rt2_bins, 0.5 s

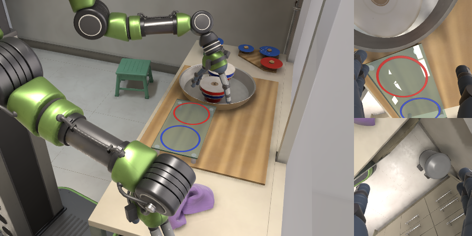R 645 -184 134, 10 -1 -100, 91 -41 9, 126, tips 0 -75 146, 12 74 147, -12 74 147. L 498 423 116, 0 0 -100, 97 -24 0, 126, tips 0 75 146, 12 -74 147, -12 -74 147. Base. Camera 868 -524 779, -37 70 -62, 87 49 4

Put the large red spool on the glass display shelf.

0 128 128 128 128 128 128 0 128 128 128 128 128 128 128 128 128 112 185 127 127 128 144 0 128 128 128 128 128 128 128 128 128 128 128 128
